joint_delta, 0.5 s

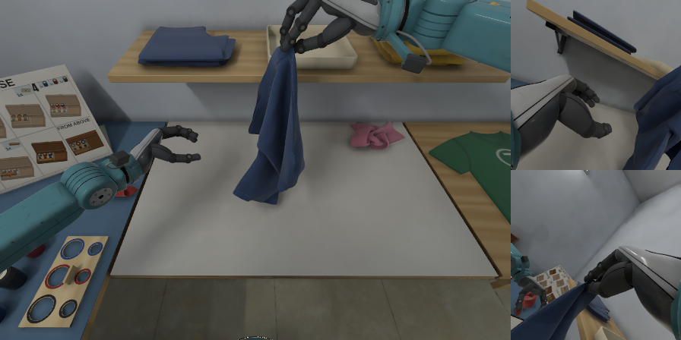R joints 102 43 -94 82 0 41 94, 550 -55 442, 14 76 -64, 11 63 77, 0, tips 14 37 125, 26 47 125, 3 50 126. L joints 29 50 -41 106 43 -14 83, 540 149 211, 26 -90 -36, -97 -24 -9, 49, tips 15 -15 125, 21 -79 125, 4 -79 125. Torso joints 353. Base. Head 0 50. Camera 130 0 605, 65 0 -76, 0 -100 0

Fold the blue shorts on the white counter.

Rt503523491i493488494m501493497 L566466467491493457527495t500497500i501502500m500502500 B500500500 E500499
